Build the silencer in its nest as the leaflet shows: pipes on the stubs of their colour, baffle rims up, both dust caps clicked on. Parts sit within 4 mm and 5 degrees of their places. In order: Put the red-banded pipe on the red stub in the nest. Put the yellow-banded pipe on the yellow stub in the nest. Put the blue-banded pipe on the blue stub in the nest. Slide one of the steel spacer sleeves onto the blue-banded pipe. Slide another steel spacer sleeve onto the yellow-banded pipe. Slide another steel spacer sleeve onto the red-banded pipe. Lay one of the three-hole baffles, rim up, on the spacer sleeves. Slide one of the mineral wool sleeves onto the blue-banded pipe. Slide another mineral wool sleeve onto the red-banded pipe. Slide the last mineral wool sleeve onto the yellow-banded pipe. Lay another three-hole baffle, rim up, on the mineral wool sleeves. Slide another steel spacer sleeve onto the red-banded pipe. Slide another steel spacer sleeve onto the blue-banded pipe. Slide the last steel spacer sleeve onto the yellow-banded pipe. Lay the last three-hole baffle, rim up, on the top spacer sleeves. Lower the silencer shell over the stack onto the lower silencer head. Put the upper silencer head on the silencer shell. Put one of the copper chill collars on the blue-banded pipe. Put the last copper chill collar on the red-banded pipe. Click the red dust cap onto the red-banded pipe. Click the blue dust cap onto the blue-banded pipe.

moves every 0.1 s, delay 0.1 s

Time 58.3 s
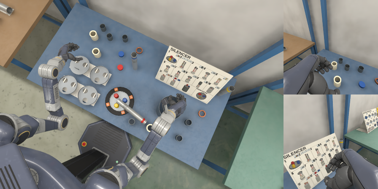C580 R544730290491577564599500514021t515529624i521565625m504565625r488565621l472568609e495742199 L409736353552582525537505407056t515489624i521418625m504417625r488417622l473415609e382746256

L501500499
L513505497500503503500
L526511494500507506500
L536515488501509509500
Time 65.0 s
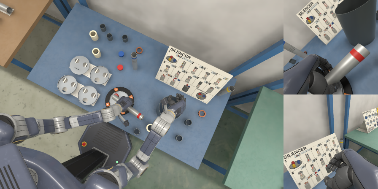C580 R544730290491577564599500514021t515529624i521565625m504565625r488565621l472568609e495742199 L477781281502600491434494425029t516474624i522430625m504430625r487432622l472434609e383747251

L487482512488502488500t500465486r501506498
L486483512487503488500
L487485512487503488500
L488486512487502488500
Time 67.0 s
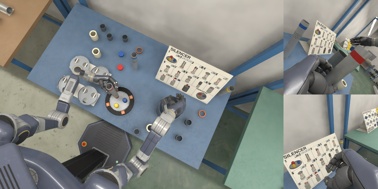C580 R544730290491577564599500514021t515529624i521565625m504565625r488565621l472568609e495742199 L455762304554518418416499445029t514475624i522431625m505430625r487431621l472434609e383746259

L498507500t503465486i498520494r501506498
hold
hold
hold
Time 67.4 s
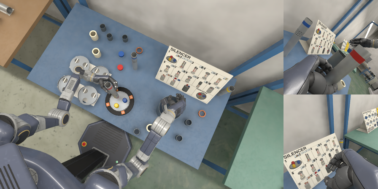C580 R544730290491577564599500514021t515529624i521565625m504565625r488565621l472568609e495742199 L454765305554514417416500446029t514475624i521431625m505430625r488431621l472434609e384745261

hold
Li500520494r501504499
L499500498
hold
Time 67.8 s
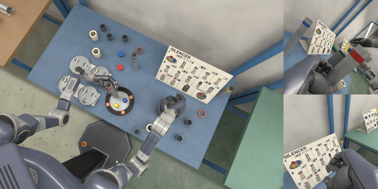C580 R544730290491577564599500514021t515529624i521565625m504565625r488565621l472568609e495742199 L454765305554514417416500446029t514474624i521431625m504430625r488431621l472434609e384745261

Lt504466487
hold
hold
L500500499502500501500
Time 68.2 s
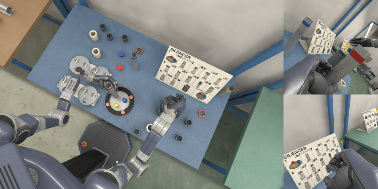C580 R544730290491577564599500514021t515529624i521565625m504565625r488565621l472568609e495742199 L454766304554514417416500446029t515475624i521431625m505430625r488431621l472434609e384745261

L501500498505500503500
L501500497505500503500
L500501498504500503500
hold
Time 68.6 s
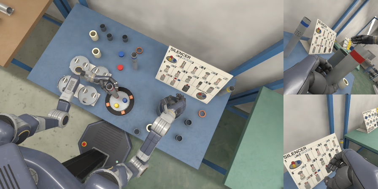C580 R544730290491577564599500514021t515529624i521565625m504565625r488565621l472568609e495742199 L455766304553521418416500446029t515475624i521431625m505430625r488431621l472434609e384746260

L499499499
hold
hold
L499499500501500499500
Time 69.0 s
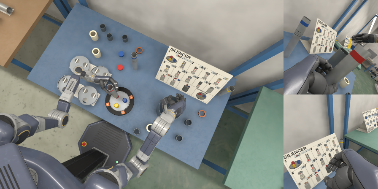C580 R544730290491577564599500514021t515529624i521565625m504565625r488565621l472568609e495742199 L455767304553522418416500446029t515475624i521431625m505430625r488431621l472434609e383746260

L499500500
L499503500
L499507499
L499512499
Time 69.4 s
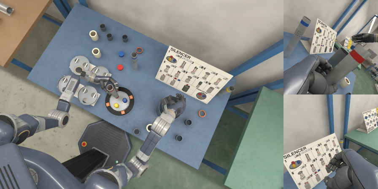C580 R544730290491577564599500514021t515529624i521565625m504565625r488565621l472568609e495742199 L455768304553523418416501446029t515475624i521431625m505430625r488431621l472434609e383746260

L499516499
L499516499
L499514499
L499511500
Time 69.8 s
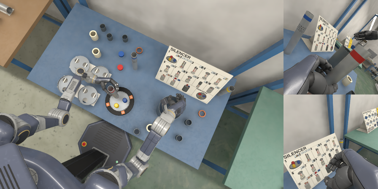C580 R544730290491577564599500514021t515529624i521565625m504565625r488565621l472568609e495742199 L455775304553523418416501446029t515475624i521431625m505430625r488431621l472434609e384745261

L499507500
L499503499
hold
hold
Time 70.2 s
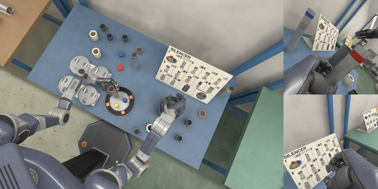C580 R544730290491577564599500514021t515529624i521565625m504565625r488565621l472568609e495742199 L455778304553523418416501446029t515475624i521431625m505430625r488431621l472434609e385745263

hold
L499499499t502482495i500510497m500506498r500502500
Lt501500500i500501500m500501500r500501500
Lt500501500i500498500m500498500r500498500l500498500
Lt500502500i500497500m500497500r500497500l500497500
Lt500502500i500496500m500496500r500496500l500495500
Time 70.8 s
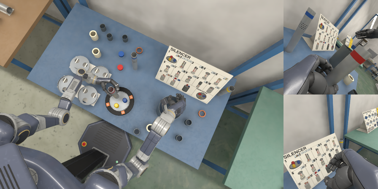C580 R544730290491577564599500514021t515529624i521565625m504565625r488565621l472568609e495742199 L455778304553523418416501446034t515477624i521429625m504429625r488430621l472433609e385745263

Lt500509500i500493500m500493500r500492500l500488500
Li500493500l500488500
Lt500506500i500496500
hold
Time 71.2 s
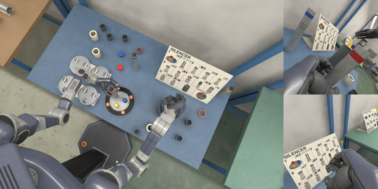C580 R544730290491577564599500514021t515529624i521565625m504565625r488565621l472568609e495742199 L455778304553523418416501446048t515485624i521422625m504422625r488422621l472421609e385745263

hold
Lt500499500
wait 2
R506503504496498499500t500491500i500508500m500509500r500509500l500508500 L493493509
R514508510492495497500t500482500i500517500m500517500r500513500l500516500 L486486519r499500500
R520513515489493496500r500513500 L484478525
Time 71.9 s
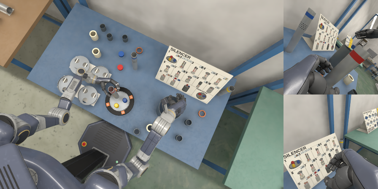C580 R545731290491578562599500515025t515527624i521567625m504567625r488567622l472570609e497741199 L454777305553523418416501446049t515485624i521421625m504421625r488421621l472419609e385745264

R523515517487491495500m500509500r500510500l501509499 L483472525500499500500
R524515517487491494500 L482465522501496502500
R522514516488492495500 L482464518501492504500
R516510511491494496500 L481471515501489505500
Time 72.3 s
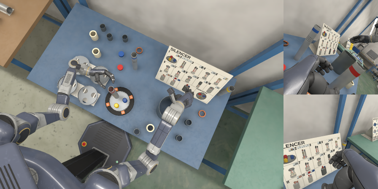C580 R555738297490589544596497528056t515511624i521582625m504582625r488582622l473585609e508735204 L447765317555524420418500443049t515485624i521421625m504421625r487421621l472419609e384743268

R511506507494496497500 L480480515502486506500
R505503504497498498500 L480485515502485507500
R500500501 L481487515501485507500
L482488515501484507500
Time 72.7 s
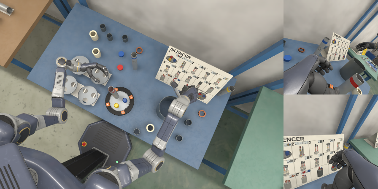C580 R561742301491594534594497535057t515511624i521582625m504583625r488583622l473585609e514730208 L439756324567532433431494428049t515485624i521421625m504421625r487421621l472419609e382745263

L481488515502484507500
L481487514502485507500
L482487514502485507500
L483487515502485507500
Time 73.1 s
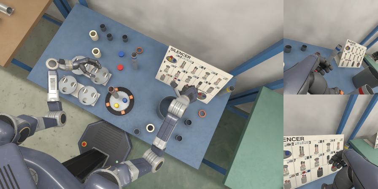C580 R561742301491594534594496535057t515511624i521582625m504583625r488583622l473585609e514730208 L431751332577542452452489413049t515485624i521421625m504421625r487421621l472419609e380746259

L482488514502485507500
L482488514502484507500
L482487514502484507500
L483487514501485508500
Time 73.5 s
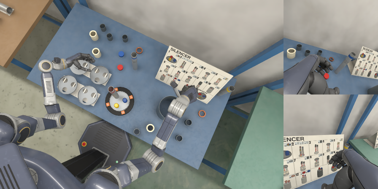C580 R561742301491594534594496535057t515511624i521582625m504583625r488583622l473585609e514730208 L424745340581552473476488404049t515485624i521421625m504421625r487421621l472419609e379747257

L483487514501485508500
L483487515502485507500
L484487514502485507500
L484487514502485507500
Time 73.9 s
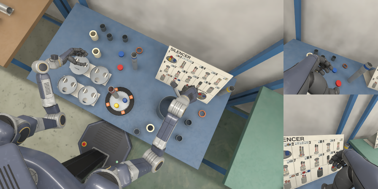C580 R561742301491594534594496535057t515511624i521582625m504583625r488583622l473585609e514730208 L416740347578562493500489401049t515485624i521421625m504421625r487421621l472419609e379747257

L484487514502484508500
L484487514502484508500
L484487514502485507500
L484489514502486507500
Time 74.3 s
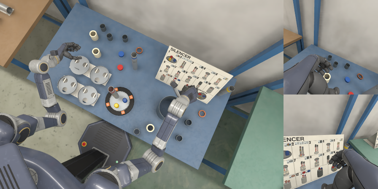C580 R561742301491594534594496535057t515511624i521582625m504583625r488583622l473585609e514730208 L409735355570570514526493404049t515485624i521421625m504421625r487421621l472419609e381746260

L486490513502487507500
L489491509501489505500e509497508
L492493506501493503500
L496497503501497502500
